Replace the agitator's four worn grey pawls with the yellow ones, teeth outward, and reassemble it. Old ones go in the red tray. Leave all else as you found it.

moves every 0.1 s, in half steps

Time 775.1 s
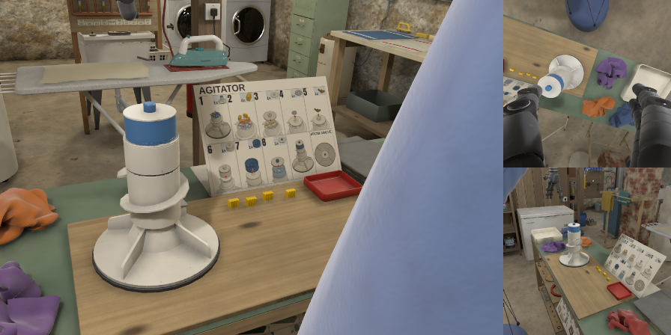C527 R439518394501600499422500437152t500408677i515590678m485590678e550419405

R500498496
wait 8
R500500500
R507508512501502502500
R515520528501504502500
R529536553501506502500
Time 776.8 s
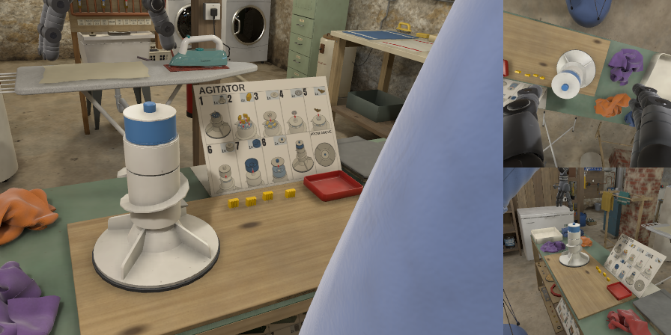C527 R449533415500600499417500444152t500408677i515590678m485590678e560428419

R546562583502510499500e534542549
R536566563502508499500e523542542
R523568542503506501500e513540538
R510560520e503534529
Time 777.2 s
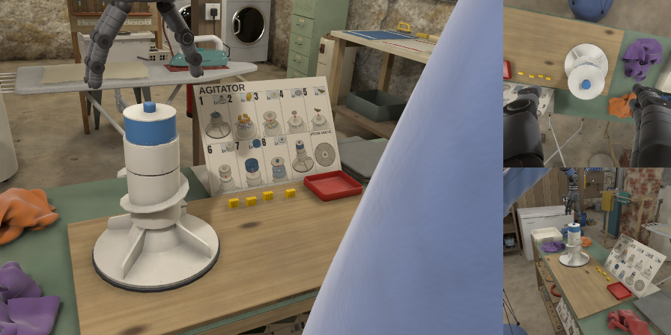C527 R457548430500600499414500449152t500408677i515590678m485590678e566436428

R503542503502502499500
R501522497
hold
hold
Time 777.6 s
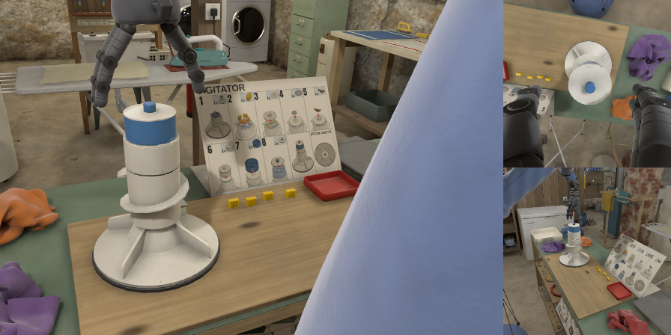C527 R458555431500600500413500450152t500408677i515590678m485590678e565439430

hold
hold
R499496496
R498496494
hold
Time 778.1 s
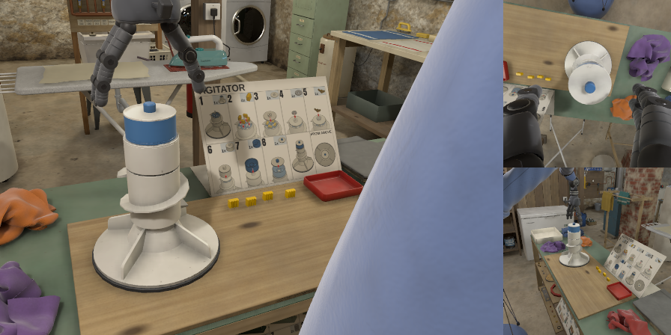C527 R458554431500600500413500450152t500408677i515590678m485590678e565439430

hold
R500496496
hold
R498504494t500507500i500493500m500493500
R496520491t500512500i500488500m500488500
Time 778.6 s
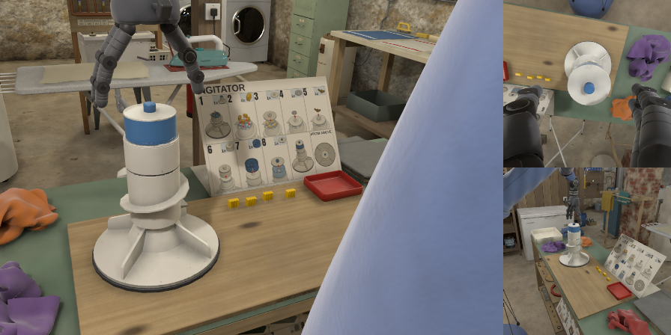C527 R457555431500600500413500450152t500409677i515589678m485589678e565439430

R494538490t500511500i500489500m500489500
R494554490t500509499i500490499m500490499e485530521
R496564491t500507500i500489500m500489500e485532521
R500568494t500506500i500490500m500490500e486538525
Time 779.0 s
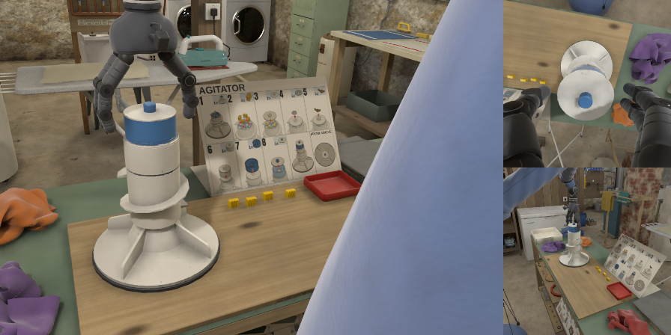C527 R456568429501600500413501450125t500424677i515572678m485572678e561444433

R500560496t500506500i500495500m500495500e490538523
R501546497t500502500i500499500m500499500e492530518
R501528497t500503501i500495500m500495500e496520512
Rt500502500i500494500m500494500
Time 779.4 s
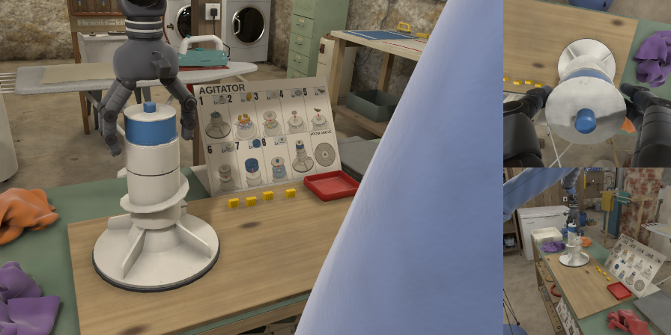C527 R457577429501600500413500450116t500428677i515567678m485567678e559450437

Rt500510500i500489500m500489500
R499496496t500511499i500489500m500489500
Rt500510499i500489500m500489500
Rt500507500i500495500m500495500
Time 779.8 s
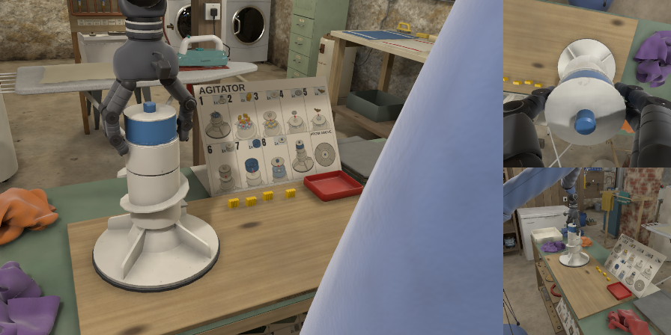C527 R457577429500600500413500450096t500438677i515556678m485556678e559450437

R499498496t500494500i500500499m500500499
Rt500504501i500494500m500494500
Rt500514500i500487499m500487499
Rt500523499i500482499m500482499
hold
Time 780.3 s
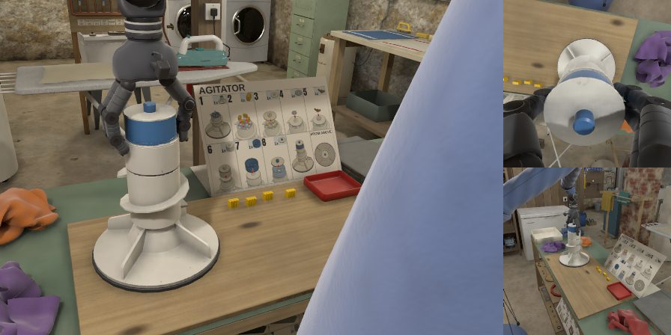C527 R456577429500600500413500450092t500438677i515553678m485553678e559450437

Rt500525498i500479498m500479498
R501490497
R501478497
R499458496
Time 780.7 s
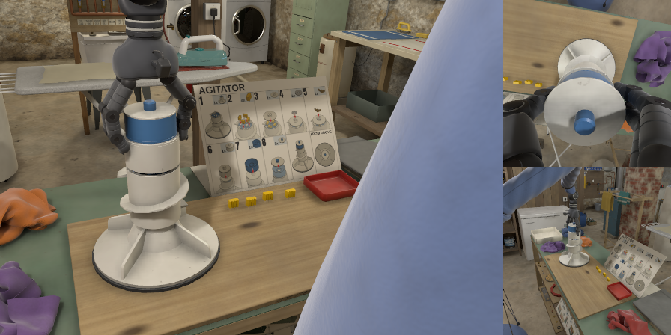C527 R456576429500600500413500450092t500439677i515553678m485553678e560449436

R499438496
R505424496e521466481
R517424495500500500500e531462479
R541440490
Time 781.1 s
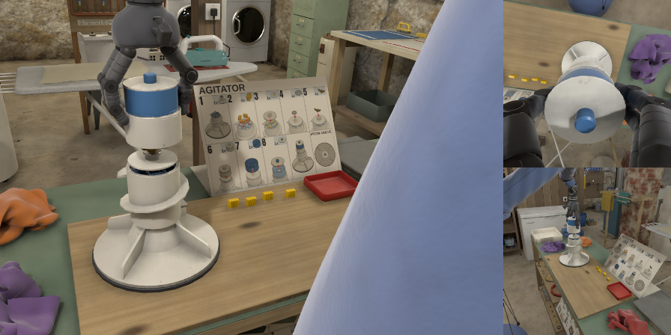C527 R458562429500600500413500450091t500439677i515553678m485551678e565442432

R577466487
R606492486
R623508484i500478498m500483498e611510514
R623530480e607520516
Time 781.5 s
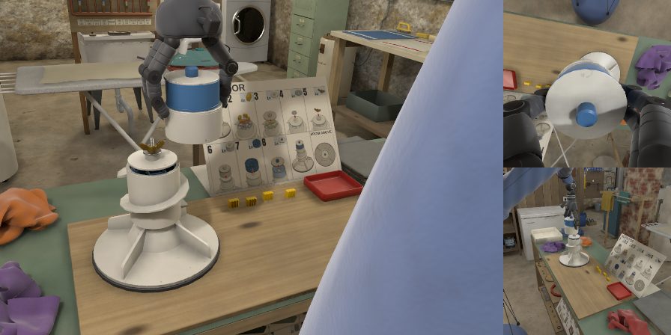C527 R475558427499600500414500450090t500439677i515553678m485550678e586441434

R612558480e592538522
R596584482e572554530
R585600486e556562534
R578608486e548566535
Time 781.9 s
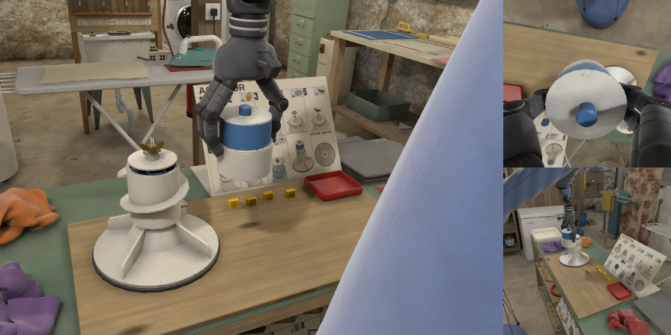C527 R499573424499600500414500450090t500439677i515553678m485550678e602451439

R577608487e545568534
R572608487e543572533
R566608487e534574532
R551610488e519574531
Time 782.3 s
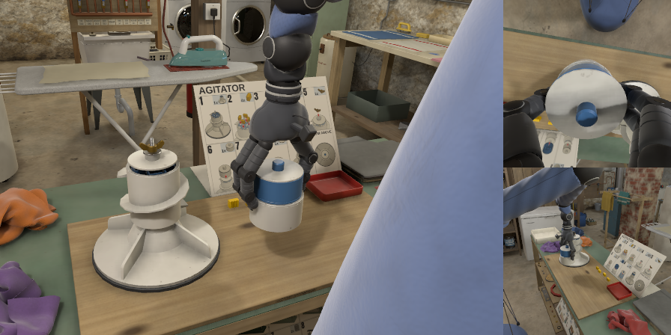C527 R517601422500600500414500450090t500439677i515553678m485550678e610466446

R529608493e497570531
R513600495e492578533
R505580496e502592533
R501558497e513592527
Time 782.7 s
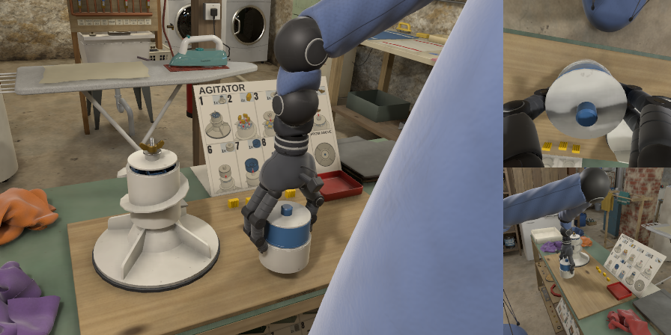C527 R521621421500600500414500450090t500439677i515553678m485550678e608482453

R502534499e517566517
R501514497e514540508
R500504496
hold
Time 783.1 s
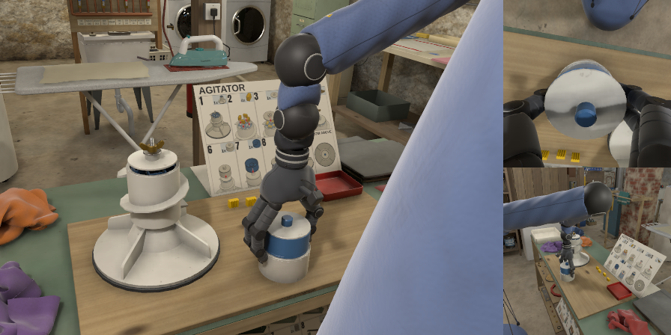C527 R521627421499600500414499450090t500439677i515553678m485549678e611491455

Ri500479498m500485499
hold
Rt500513500i500489500m500492500
R500498494t500501500i500499500m500499500e501514504
R500486494t500499500i500501500m500501500e507512502
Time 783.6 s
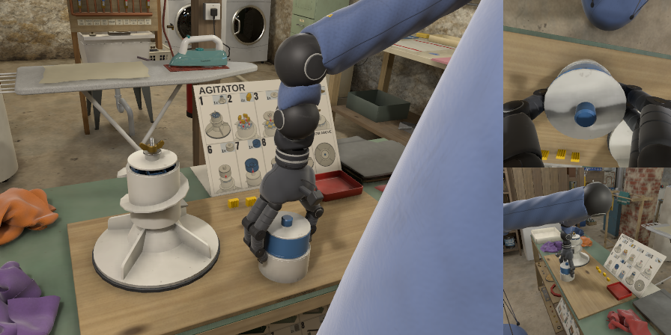C527 R521627421499600500414499450091t500438676i515553678m485549678e611492456

R500468496t500498500i500503500m500503500
R500436496t500497500i500503500m500504500
R500404496t500494500i500509500m500511500
R494386496t500492500i500512500m500516500e527440476
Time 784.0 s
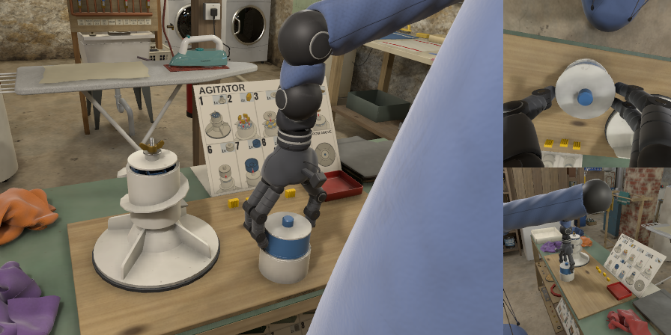C527 R521618421499600500414500450097t500435676i515556678m485553678e616487453

R486380497t500496500e516432474
R465380499t500501500i500504500m500506500e496434478
R439392498t500495500i500509500m500509500e466436483
R419404497t500488500i500514500m500514500e438438486
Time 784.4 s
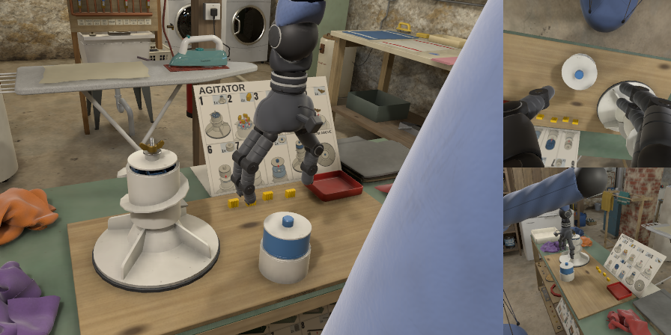C527 R514591421499600500414500450115t500430677i515567678m485567678e614472448

R405410499t500488500e426440486
R400418498e421448486
R395424496e415452486
R392436497500502500500e409460486
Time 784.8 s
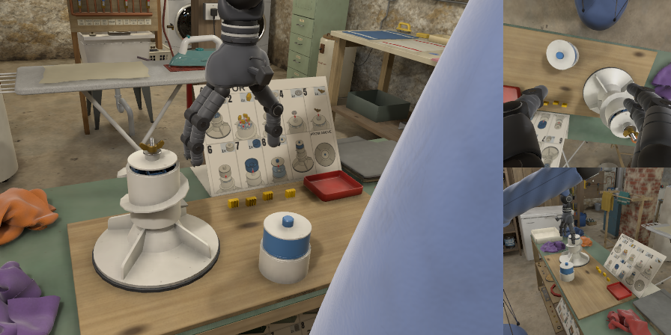C527 R493573421500600500414500450139t500418677i515580678m485580678e596459445

R385454498e401470487
R379472498e392482487
R374488498e388494488
R379502498e391504489
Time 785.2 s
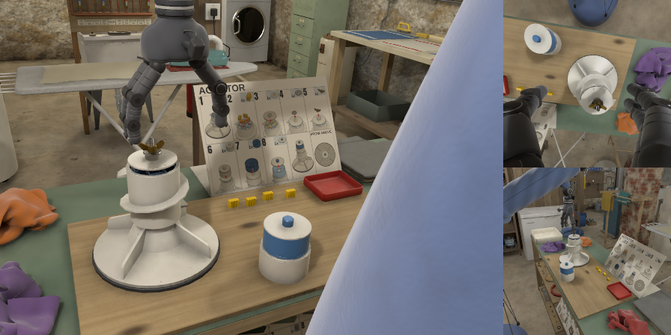C527 R467567421501600500413501451139t500418677i515580678m485580678e571454441

R392506497e401508487
R417512496e424512491
R449520496
R478520498
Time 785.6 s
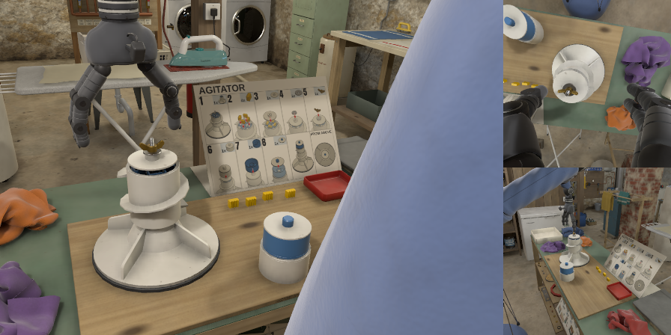C527 R450569421501600500413501451139t500418677i515580678m485580678e553455439

R495512498
R499500498
hold
hold
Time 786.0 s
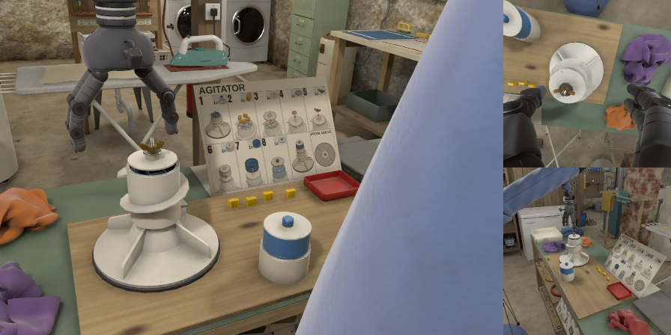C527 R448571421500600500413500451139t500418677i515580678m485580678e552456439

R492508484
R485520472
R483532474
R487536490
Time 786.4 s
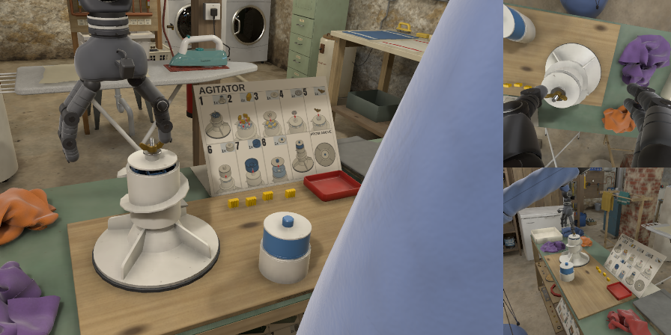C527 R445576417500600500413500451139t500418677i515580678m485580678e548459439

R493524520
R491506542e501508504
R476496542
R455496526
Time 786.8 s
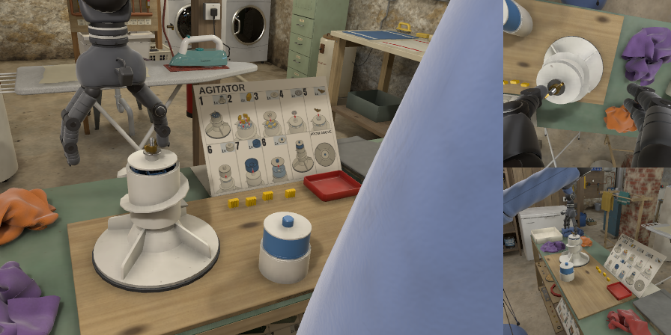C527 R442579424500600499413500451140t500418676i515580678m485580678e546461440

R445498496
R451498468
R473496448
R500494440t500503501e491496495
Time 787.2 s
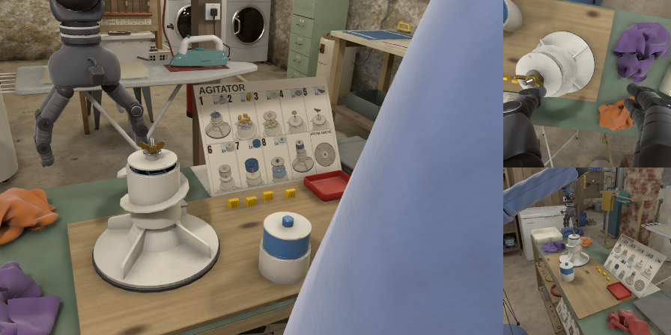C527 R433579420501600500413500451141t500416676i515580678m485580678e537462437

R530496450t500503501e517494504
R550496468t500502501e537498513
R558498499e549504520
R549498526e549506521
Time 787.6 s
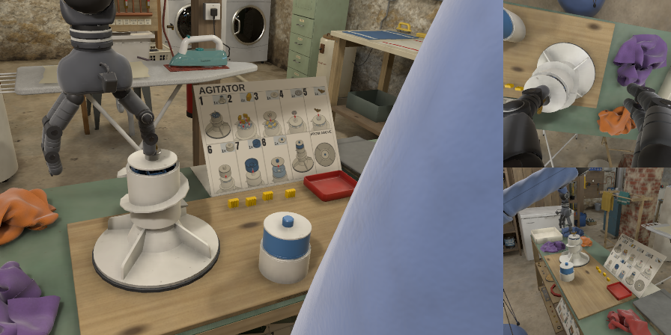C527 R440579413500600501413500450136t500421678i515580678m485580678e544460438

R525498546t500497499e532508515
R500500554t500496499e507508508
R470498544t500496498
R449496524t500497499
